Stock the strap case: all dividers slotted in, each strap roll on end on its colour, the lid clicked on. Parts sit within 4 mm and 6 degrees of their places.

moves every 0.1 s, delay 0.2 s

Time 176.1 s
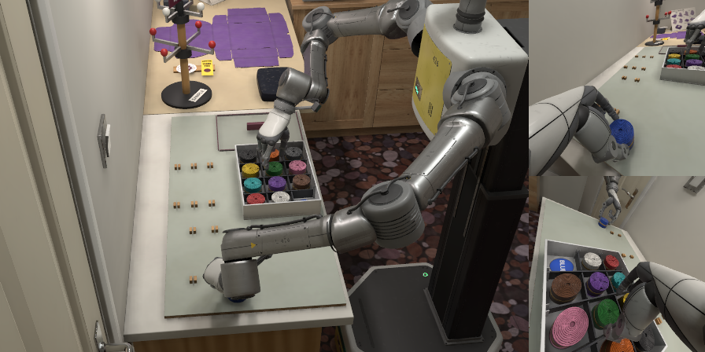C539 R508787626500600500438500421041t512511634i516589635m507546575r489544567e548731731 L484795510527590534579500438031t513483634i517420635m507453579r489456570e563706474

Rt500501500m499500502 Lt501482497m500500497r500500497
R501499500 Lt501483498m500500497r500500497
Rm500500501r500500501 Lt501483497m500500497r500500497
Lt501482497m500500497r500499497
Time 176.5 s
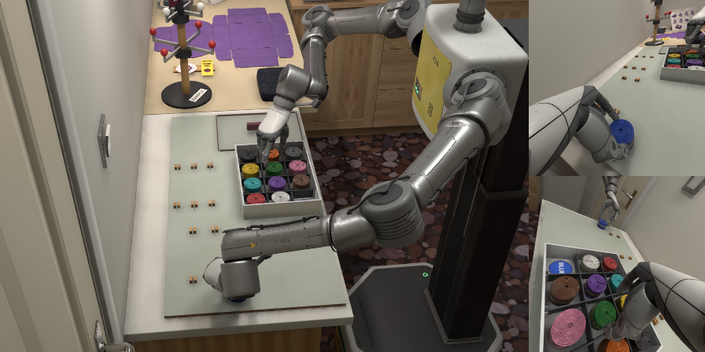C539 R508785626500600500438500421040t512512634i516589635m507547580r489544571e548729731 L484795510527590534579500438030t513483634i517421635m507452574r489456566e563706474

Lt501482497m500500497r500499497
Rt500498501i501504501m500500505 Lt501483497m500500497r500499497
Rt498491501i503510501m499502522 Lt501483497m500499497r500499498
Rt497483500i506518500m498524544 Lt501483497
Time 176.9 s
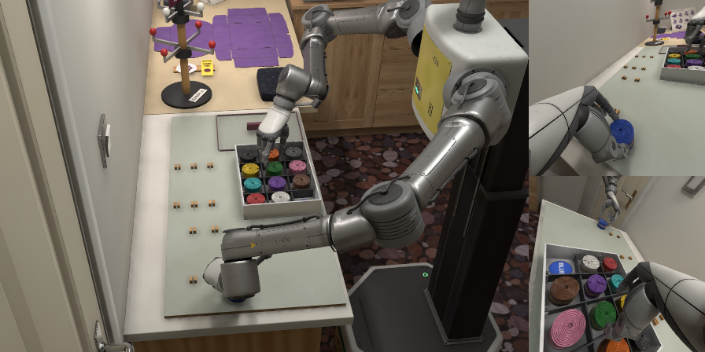C539 R508785626500600500438500421039t512512634i516589635m507547580r489544571e548729731 L484795510527590534579500438030t513483634i517421635m507452570r489455562e563706474

Rt497482499i506518499m500558547 Lt501483497r500498499
Rt498487498i506512499m501560530 Lt501483497
Ri504505499m502536509 Lt502483497
Rm501516500 Lt502483497
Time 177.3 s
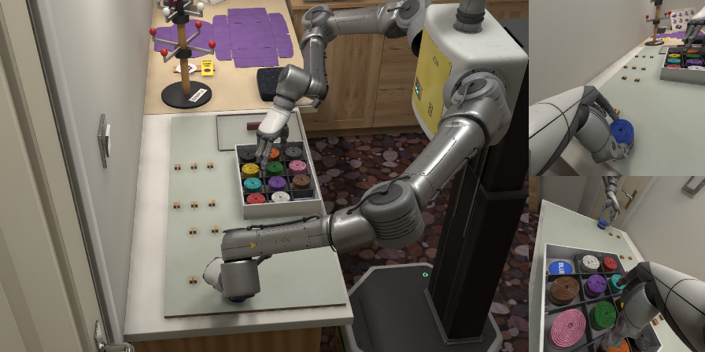C539 R508785626500600500438500421088t509494634i523610635m505585633r489544571e548729731 L484795510527590534579500438030t513483634i517421635m507451568r489454560e563706474

Lt502483498
R501498503t501504501i500500499m500498500 L501498501t502483498
R499493512500496500500t501508501i500497500m500491500 L501494501t502483498
R497489524500492500500t502510501i500494500m500488500 L501489500t502482497
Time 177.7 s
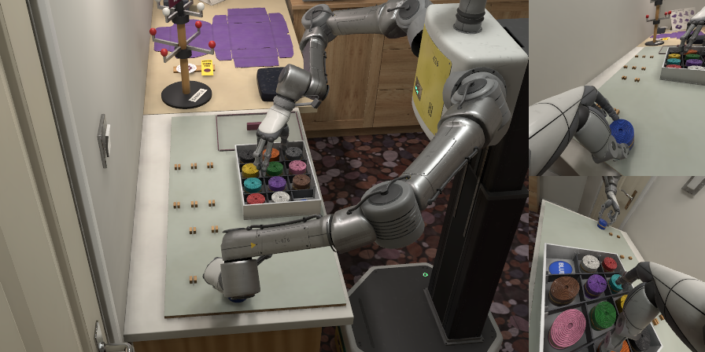C539 R508785626500600500438500421104t509490633i526611635m507612635r489544571e548729731 L484795510527590534579500438030t513483634i517421635m507451568r489453560e563706474

R493490539500486500500t502511500i500494499m500489500 L502478501t502482497
R492494551500482500500t502510500m500489500 L503468503t502482497
R490496558500481500500t502510500i500495499m500489500 L506457511499505502500t502482497
R490498559500481499500t502510500i500493500m500489500 L511454521499510503500t502482497
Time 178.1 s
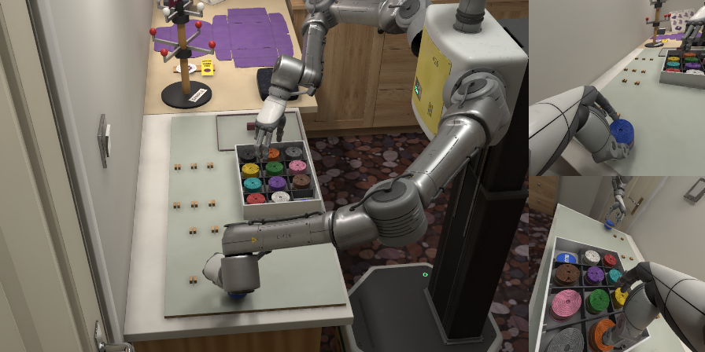C539 R506782637500600501450500413080t511503634i525602636m507598635r489544571e550719738 L484789510527590534579500438030t513483634i517421635m507451568r489453560e564703473

R488499560500481499500t502510500i500490500m500489500 L518462534498517504500t502482497
R488499559500480500500t502510500i500489500m500489500 L524476544498523505500t502483497
R489500558500480500500t502509500i500489500m500489500 L527488551497526505500t502483497e489491507
R490502555500480499500t501509500i500489500m500495500 L528495553497527504500t502483497e483493512
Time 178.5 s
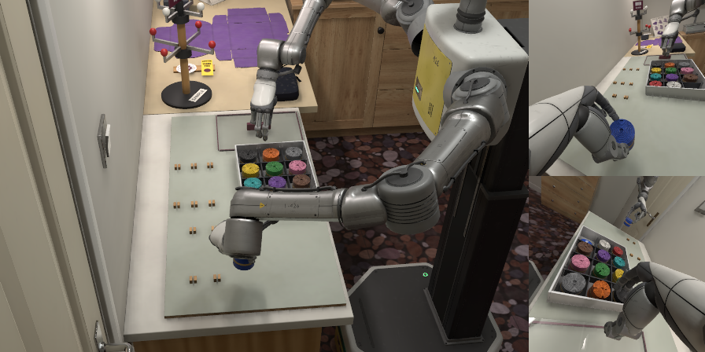C539 R502782661500600500476500403056t513515634i525592636m507583635r489544571e557697747 L489774520528592527567502425030t513482634i517421635m507451568r489453560e568693470

R491510551500482499500t501508500i500489500m500495500 L528498554498528503500e478498516
R493519544500484499500t500502500 L529500554498528502500e477502518
R496524529500489499500t500503500i500495500 L529499554498528500500e472504523
R499525514t500501500i500499500 L528498553498528500500e471504526
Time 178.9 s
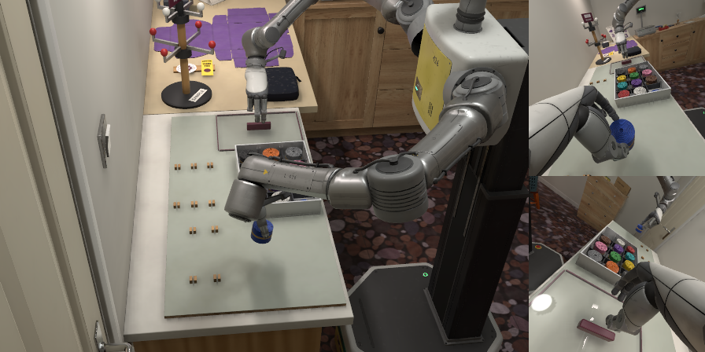C539 R497785683499600499502499400034t515526634i525578636m507575635r489544571e560694749 L500772541530595512533501406030t513482634i517421635m507451568r489453560e563689473

R501517504501498500500t500507499i500496499m500496499r500500498 L529500552498528499500e467507531
Rt500501500i500498500m500500499r500499500 L529498552499528498500e465505536
Rt500504499i500497499m500498499r500500499 L530500552499527496500
Rt500498500i500500501m500502500r500500501 L528498553499527495500
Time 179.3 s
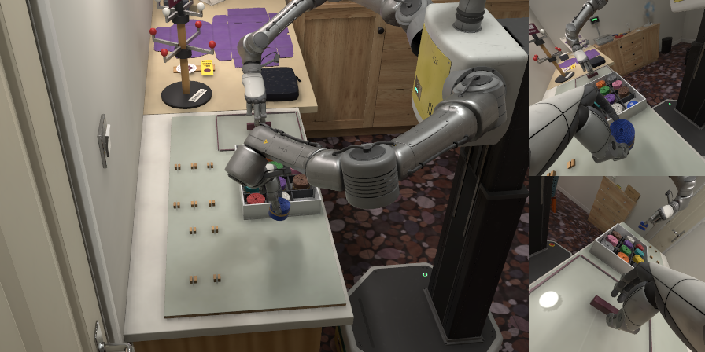C539 R496793689500600499509499400027t515529634i525574635m507571635r489544570e559700748 L512772562532595496494498400030t513482634i517421635m507451568r489453560e552690483

Rm500501501 L529500553498527494500
Rm500502501 L527502551499526494500e468512557
L524512543499522494500
Ri500500499 L519525532500517495500
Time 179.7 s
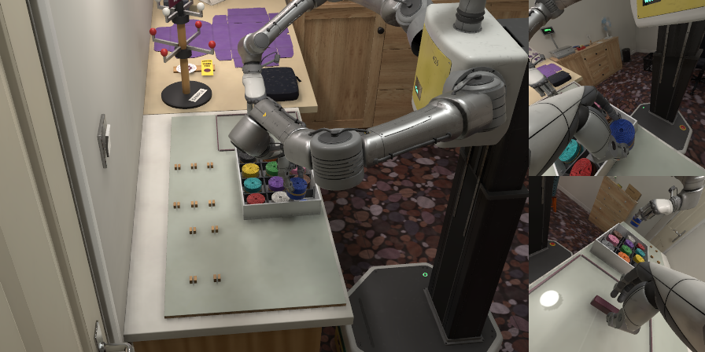C539 R496793689500600500510500400028t515529634i525573636m507573635r489543571e559700748 L524772583534592481456497410030t513482634i517421635m507451568r489453560e538694501

L512536517500509497500
L505542505e497529519
L502538499
R501499499 L501528498
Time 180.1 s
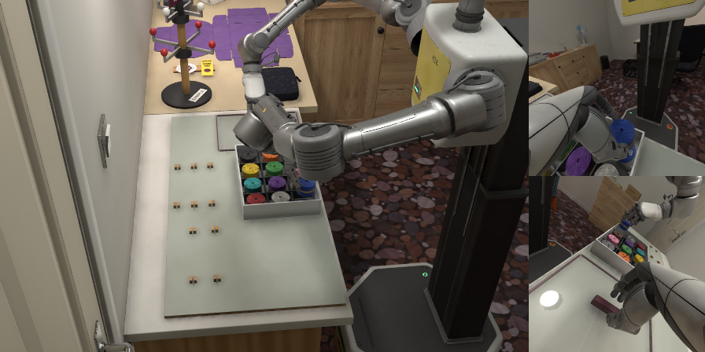C539 R496793689500600500510500400029t515528634i525573635m507573635r489544571e559700748 L530783595535590473438500421030t513482634i517421635m507451568r489453560e531703519

L501515499
hold
hold
hold
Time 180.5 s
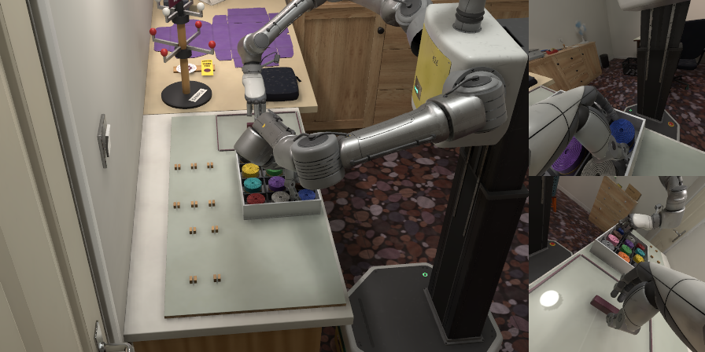C539 R496793689500600500510500400029t515528634i525573635m507573635r489544571e559700748 L530794595535590473439500421030t513482634i517421635m507451568r489453560e531710522

hold
hold
L501499498
R501498498 L501499497
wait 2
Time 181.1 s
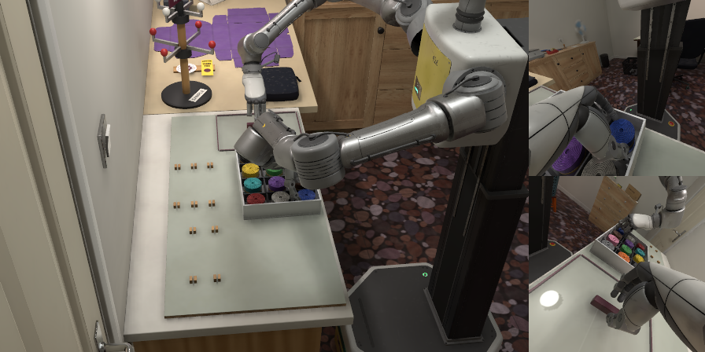C539 R496793689500600500510500400029t515528634i525573635m507573635r489544571e559700748 L530794595535590473439500421030t513482634i517421635m507451568r489453560e531710522

hold
R502505499t500502500i500498500m500497500 L501501500t501490499i500510499
R502512499t501503500i500496500m500495500 L501503501t500499500i500501500
R501515499m500495500 Lt500501500i500499500
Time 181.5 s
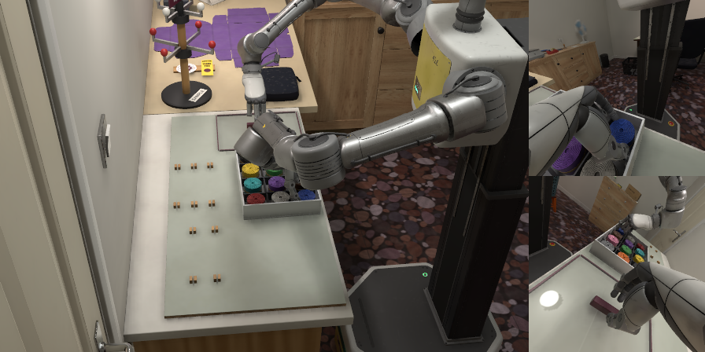C539 R496793689500600500510500400029t515528634i525573635m507573635r489544571e558700748 L530794594535590473439500421030t513482634i517421635m507451568r489453560e531710522

R501512499t500503501i500496501m500495500
R502507499t500503501i500496500m500495500 L500500500t500501500i500499500
Rt500503500i500495500m500495500 L499498500i500499500
Rt501505500i500494500m500495500 L497490502t499504500i500496500
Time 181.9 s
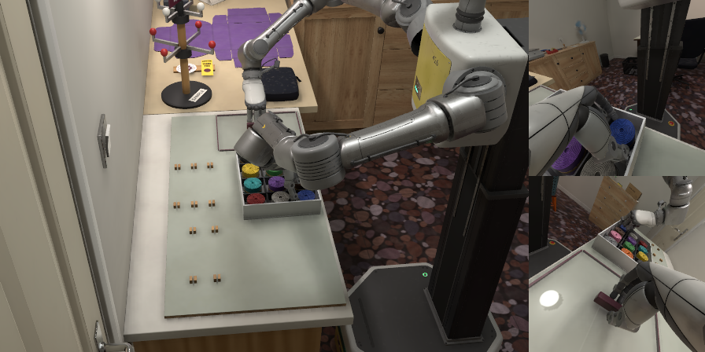C539 R496799688500600499510499400020t515532634i525569636m507567635r489544571e558703747 L530794595535590473439500421032t513484634i516419635m507451568r489453560e531711522

Rt501505500i500495500m500495500 L496481501500500501500t499507500i500491500m500501505r500502505
Ri500494500m500499500 L496476494500497503500t499504500i500493500m500501506r500503507
Rt500502499i500498499m500498499 L496477484500493505500t500501500m500500506r500503507e504476477
Rt501508497i499496498m500495497r500500499 L493479469501486509500t500498500m500500506r500501506
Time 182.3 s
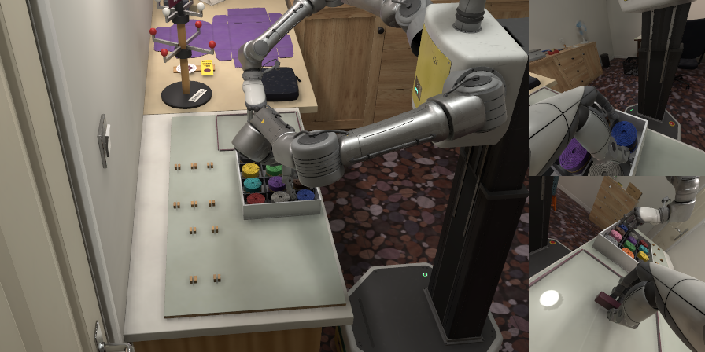C539 R497799688500600500510500400011t516535635i526563636m507562636r489544571e558703747 L528790595534590473439499421040t512489634i516413635m507452571r489455563e531709522

Rt502515495i498493497m499492496r500500497 L489482456501481513500m500500506
Rt502519494i498492497m499491496 L488485448502477515500m500501505r500500503
R501497498t502518494r500500497e498503498 L488487447502476515500e538474440
R501491499t502518494r500500497e497496499 L488488449503475514500e541476444
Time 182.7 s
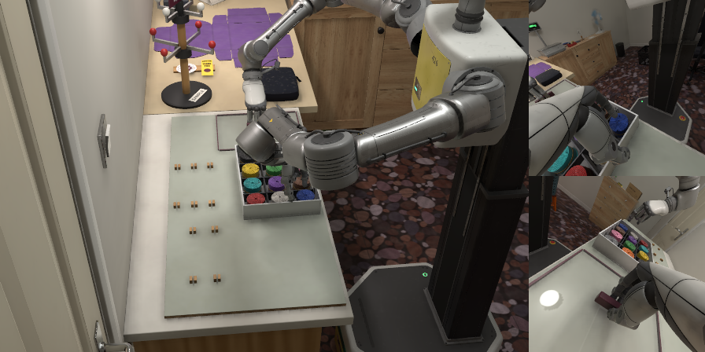C539 R497799689500600500509500400010t516536634i525562635m507562635r489544569e558704747 L524782582525595480458492410040t512488634i516411635m507453579r489456570e536698506

R501484500t501517494i499492497r500500497 L487489450504476513500e544482451
R501476500t501517494r500500497 L487491450505476513500e547487455
R501469498t501517494r500501497 L488492452506477512500e547489461
R502461493501504500500t501517495r500501497 L492495461505482509500e536494473
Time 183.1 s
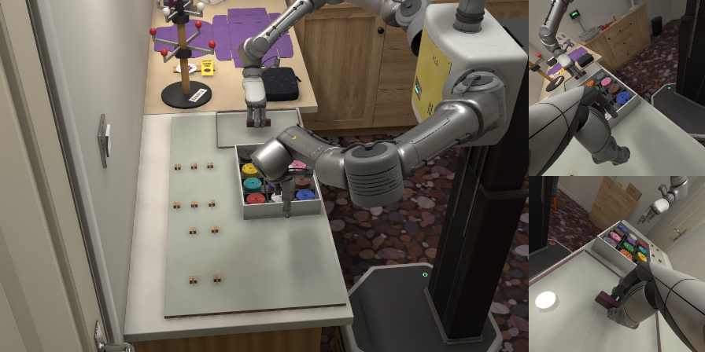C539 R496795689500600500509500400009t516537634i525562635m506562635r489544566e558701747 L517777562511599492493492401039t512487634i516411635m507453580r489457571e553688482

R503458486501509500500t501517495r500501497 L494499472504487506500e523498484
R505470474500517500500t501517494 L497501485502493503500e512500492
R508488463500524500500t501517494r500501498
R510498458500526500500t501517494
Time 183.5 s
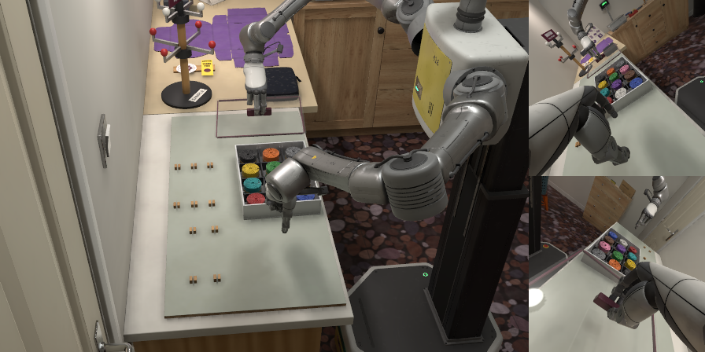C539 R497780685500600501501501400009t516536634i526562635m506562636r489545562e561693749 L513776548501600500518500402039t512487634i516411635m507453580r489457571e569684469

R509497458500526501500t501517494r500502499
R511498457499526501500t501517494
R512498455499526502500t501517494
R512499454499527502500t501517494
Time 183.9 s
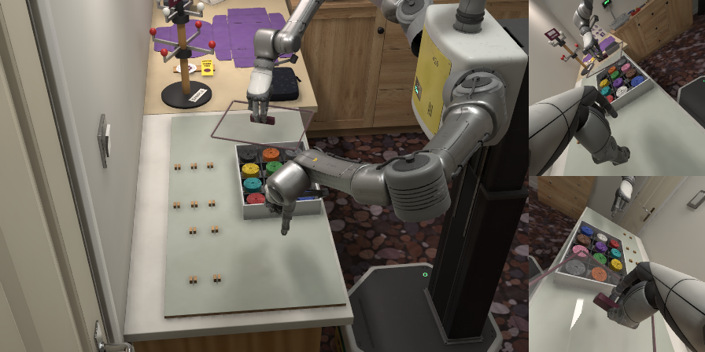C539 R500779669501600502465502406009t516537634i526562635m506562636r489546560e561690750 L513776547500600500519500402039t512487634i516411635m507453580r489457571e571684469

R510499454499528502500t501517494
R509500454499529502500t501517494
R509500454499529502500t501517494
R509499454500528502500t501517494
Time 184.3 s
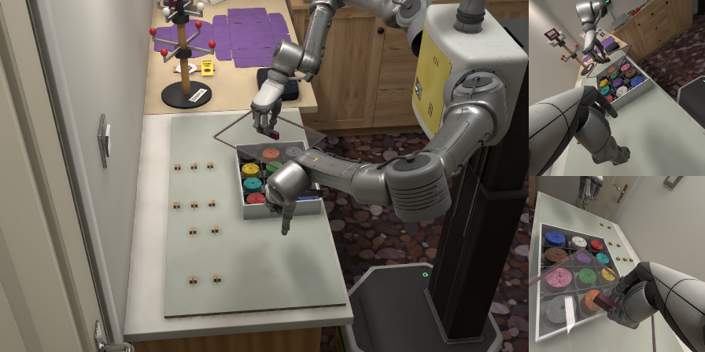C539 R504779650500600502432501426009t516537634i526562635m506562636r489547560e559705747 L513776547500600500519500402039t512487634i516411635m507453580r489457571e571684469

R510499454500528502500t501517494
R510500455500528502500t500517494
R510501457500527501500t500517494
R508503464500523501500t500517494
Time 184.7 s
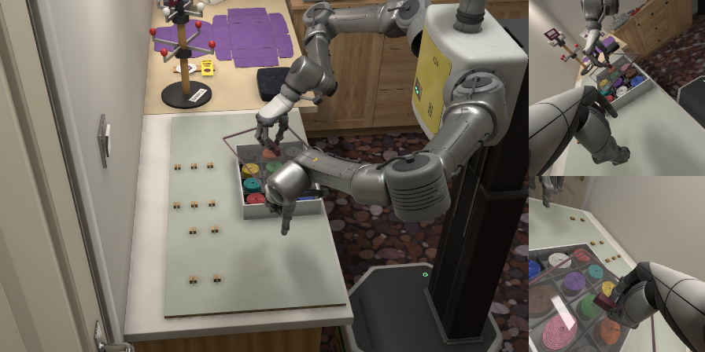C539 R507779632498600501409499459009t516537634i526562635m506562636r489547560e549728733 L513776547500600500519500402039t512487634i516411635m507453580r489457571e570684469

R507506473501517501500t500517494
R505507485501509501500t500517494
R503503494t500517494
R501500500500501500500t500517494
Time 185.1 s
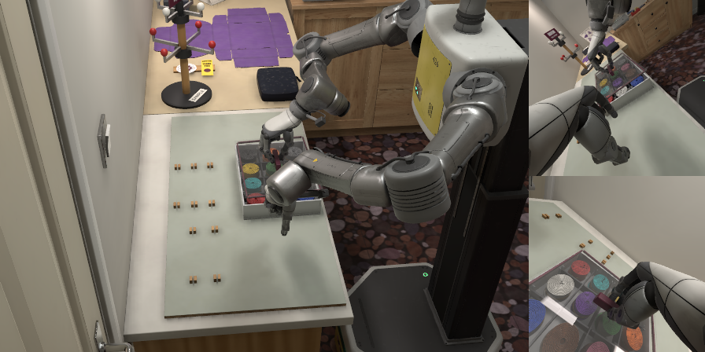C539 R510781618498600501401498487009t516537634i526562635m506562636r489547560e540744711 L513777547500600500519500402039t512487634i516411635m507453580r489457571e570684469

Rt500517494
Rt500517494
Rt500517494
Rt500517494
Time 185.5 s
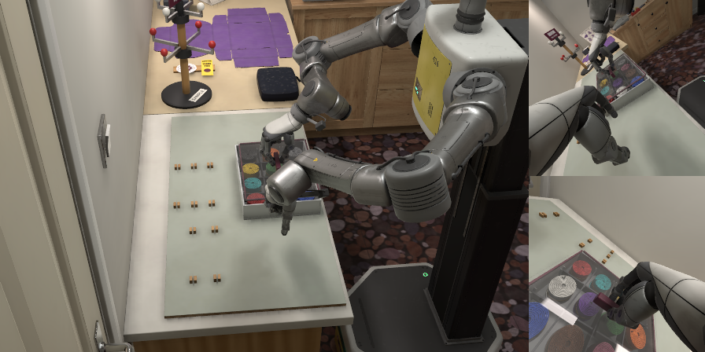C539 R510782618498600502401498488009t516537634i526562635m506562636r489547560e540746708 L513776547500600500519500402039t512487634i516411635m507453580r489457571e571684469

R501499502t500517494 L501499502
Rt500517494
Rt500517494
Rt500517494
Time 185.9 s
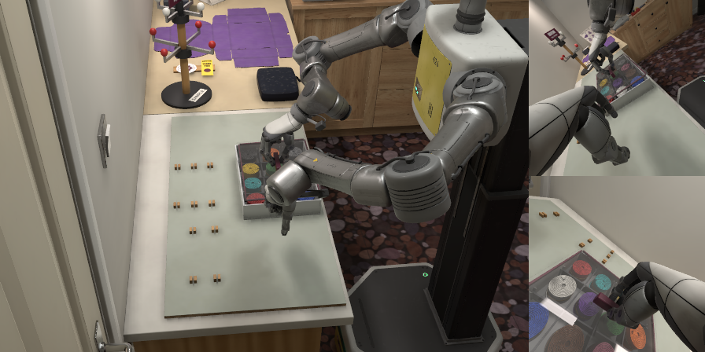C539 R510782618498600502401498488009t516537634i526562635m506562636r489547560e540746708 L513776547500600500519500402039t512487634i516411635m507453580r489457571e570684469

Rt500517494
Rt500517494
R501497499t500517494
R500497498501499500500t500517494
R500498497t500517494
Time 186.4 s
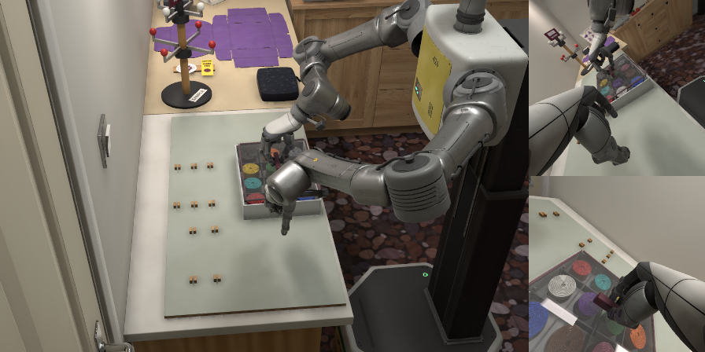C539 R510782618498600502401498488009t516537634i526562635m506562636r489547560e540746708 L513776547500600500519500402039t512487634i516411635m507453580r489457571e570684469

R500499497501499500500t499517494
R501502498t499517494
R501503500t499517494
R499503503t499517494
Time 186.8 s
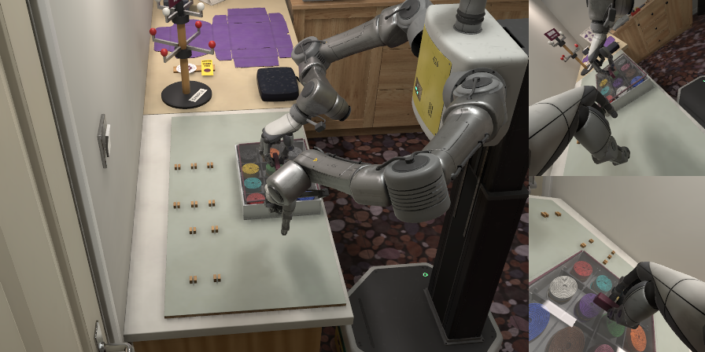C539 R509782617498600503401498487009t516537634i526562635m506562636r489547560e539746707 L513776547500600500519500402039t512487634i516411635m507453580r489457571e570684469

R497501504t499517494
R498500503t499517494
R500500502501500501500t499517494
R501501501501500502500t499517494
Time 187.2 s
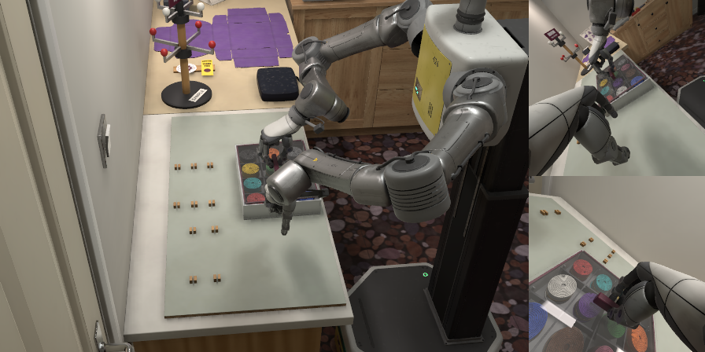C539 R509783617498600503401498487009t516536634i526562635m506562635r489547560e540746707 L513776547500600500519500402039t512487634i516411635m507453580r489457571e570684469

R502502500501500502500t499517494
R502503500t499517494
R502504500500500501500t499517494
R502506500t499517494
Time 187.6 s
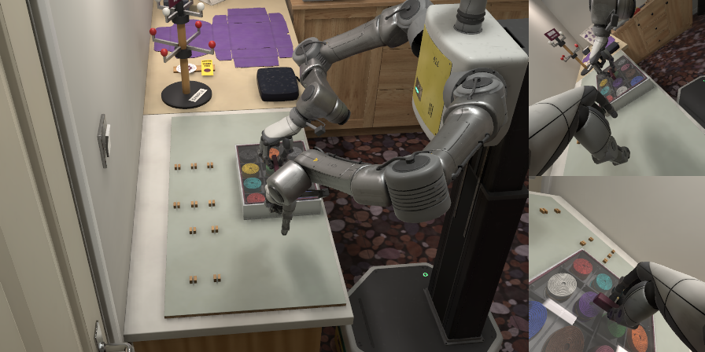C539 R509784617496600505401496487009t516536634i526561635m506561635r489547560e540747707 L513776547500600500519500402039t512487634i516411635m507453580r489457571e570684469

R502509500t499517494
R501513500t499517495e502502500 L501500501
R501516500t499517495
R501520501501500499500t502517495
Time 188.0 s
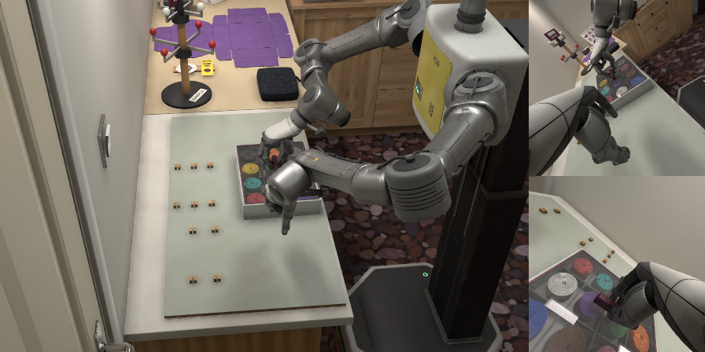C539 R509785617494600504401495487008t516536634i525561635m506561635r489547560e541748707 L513776548500600500519500402039t512487634i516411635m507453580r489457571e570684469

R502522501t502518495
R502518501t502518495
R501518501t502518495
Rt502517495
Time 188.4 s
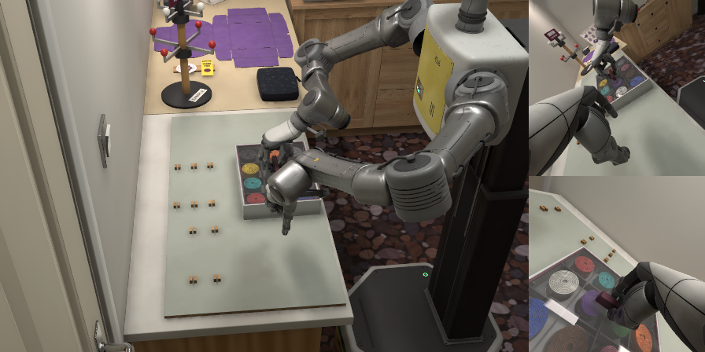C539 R509787617494600504401495487008t516536634i525561635m506560634r489547560e541748707 L513776548500600500519500402039t512487634i516411635m507453580r489457571e570685469

R501517501t502518495
R501513501t502518495
R501508501t502518495
R502503501t502518495
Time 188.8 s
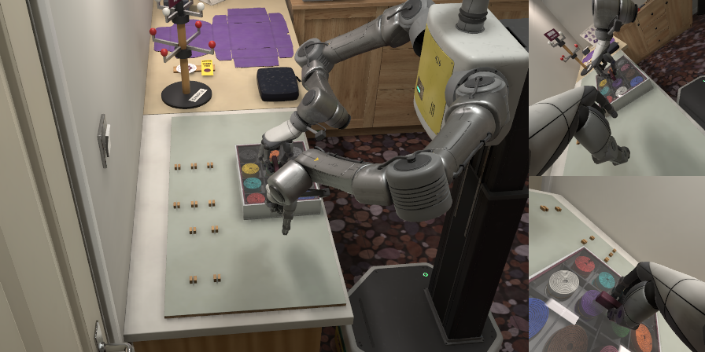C539 R509787617495600504401495487008t516536634i525561635m506560634r489547560e541748707 L513777548500600500519500402039t512487634i516411635m507453580r489457571e570685469

R502500501t502518495
Rt502518494
Rt502518494
Rt502518494
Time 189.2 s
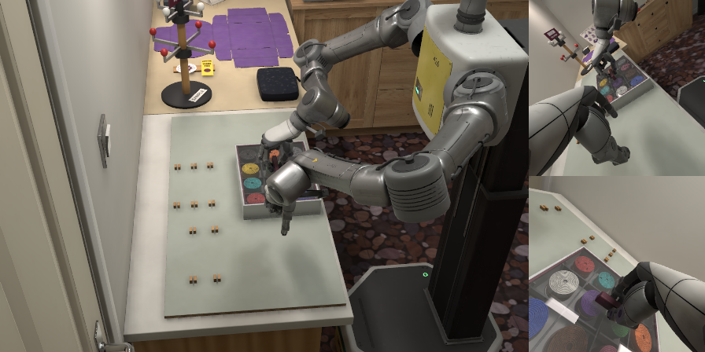C539 R509787617495600505401496487009t516536634i525561635m506561635r489547560e541748706 L513777547500600500519500402039t512487634i516411635m507453580r489457571e570685469

R501501501t502517494i498492497
R501502501t501511497i499495499m500495498
R501501501t500503500i500499500m500499500
Rt500499500i500501500m500501500
R501500501
Ri500501500m500501500
Rt500499500i500501500m500501500
R501497501t500497500i500504500m500504500
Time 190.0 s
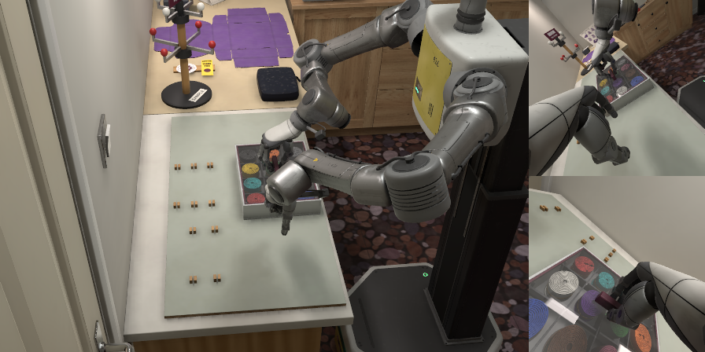C539 R509787617495600505401496487012t516534634i525563635m506562635r489547560e541748706 L513777547500600500519500402039t512487634i516411635m507453580r489457571e570684469

R501492501t499493500i500508500m500509500r500498504
R501485502t499491499i500511500m500512500r500497507e494491500
R501478505t498490499i500512500m500512500r500497507e493487503
R500471510t498490500i500512500m500512500r500499506e493483508
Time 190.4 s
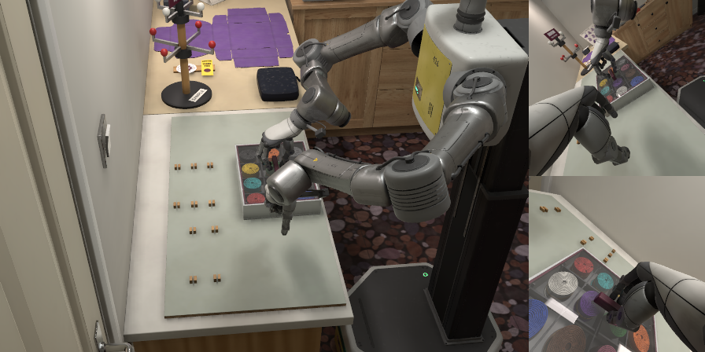C539 R509785617495600505401496487023t515529634i525568635m506569635r489546562e541748706 L513777548500600500519500402039t512487634i516411635m507453580r489457571e570684469

R498464522t498490500i500512500m500511500r500500504
R497460533t498490500i500511500m500511500r500500503
R496462540t499494500
R496468540
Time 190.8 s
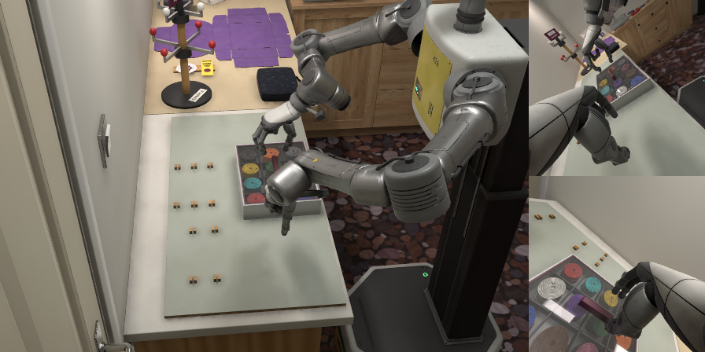C539 R508772623495600505401496487051t513517634i525584635m506584635r489544570e538741710 L513777547500600500519500402039t512487634i516411635m507453580r489457571e570684469

R497477533e513482529
R498486523e516505516
R499494512e511512504
Re505509499
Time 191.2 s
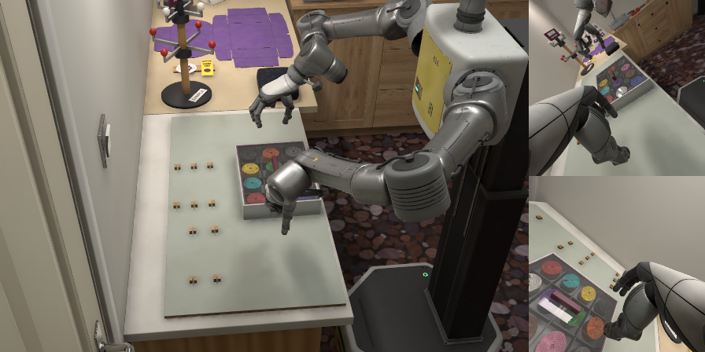C539 R507761638495600505401496487061t512512634i525589635m506589635r489544571e543731725 L513776548500600500519500402039t512487634i516411635m507453580r489457571e570684469

hold
hold
hold
hold
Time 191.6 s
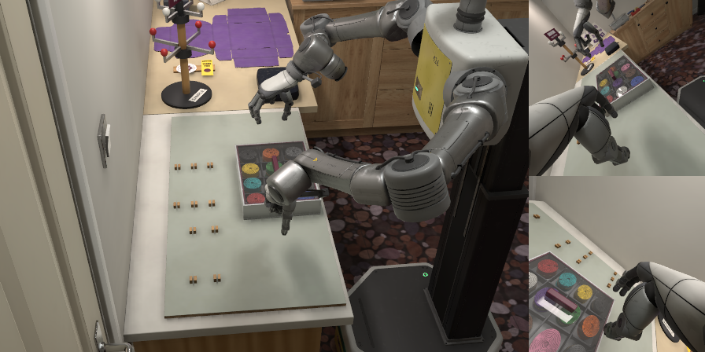C539 R506760640495600505401496487061t512512634i525589635m506589635r489544571e546734726 L513777548500600500519500402039t512487634i516411635m507453580r489457571e570684469

hold
hold
hold
hold
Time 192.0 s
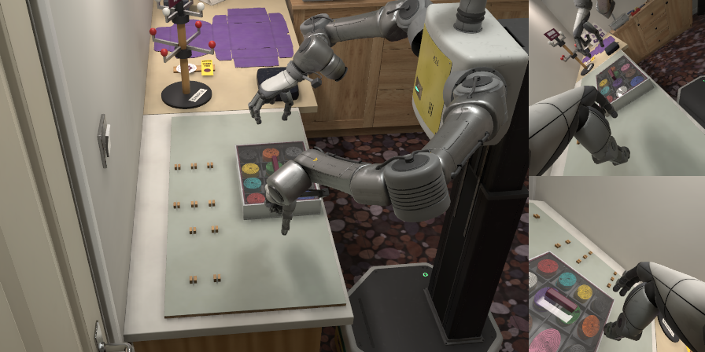C539 R506760640495600505401496487061t512512634i525589635m506589635r489544571e546734726 L513777548500600500519500402039t512487634i516411635m507453580r489457571e570684469

hold
hold
hold
hold
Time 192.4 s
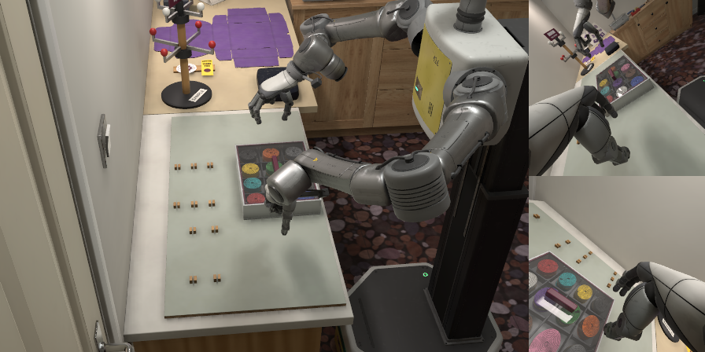C539 R506760640495600505401496487061t512512634i525589635m506589635r489544571e546734726 L513777548500600500519500402039t512487634i516411635m507453580r489457571e570684469

done
